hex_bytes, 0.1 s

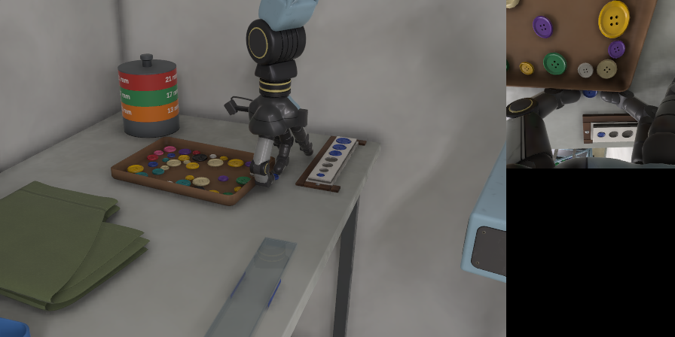R 43 475 1000, 1 100 3, 42 -3 91, 29, tips 0 -27 157, 30 125 157, 0 25 160, -30 125 157. Base. Camera 479, 0 42 91, 100 0 0

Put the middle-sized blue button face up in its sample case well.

800800800800800800D848008368058008008008007CB800800800800800800800
